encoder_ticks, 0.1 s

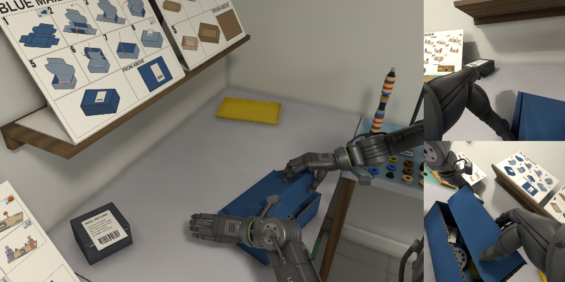R joints 36 63 -66 136 7 -40 58, 434 -101 905, 37 27 -89, 72 52 46, 60, tips 14 3 106, 17 76 106, 3 75 105, -10 71 102, -24 73 92. L joints 2 12 -26 117 -24 -62 84, 524 112 851, 55 -37 -75, -73 -64 -22, 81, tips 14 31 89, 18 -111 90, 3 -111 91, -10 -111 88, -26 -105 71. Torso joints 706. Base. Camera 116 594 1507, 57 -62 -54, -74 -67 0
2460,2760,1296,3592,2126,1596,2704,60,14,3,106,17,76,106,3,75,105,-10,71,102,-24,73,92,2075,2185,1756,3377,1776,1345,2999,81,14,31,89,18,-111,90,3,-111,91,-10,-111,88,-26,-105,71,706,0,0,2048

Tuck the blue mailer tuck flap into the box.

2425,2767,1307,3576,2073,1656,2721,45,10,4,106,18,70,105,3,75,105,-10,71,102,-24,73,92,2068,2184,1750,3360,1740,1372,3012,81,-4,27,90,18,-110,90,3,-110,92,-10,-111,88,-26,-105,70,706,0,0,2048
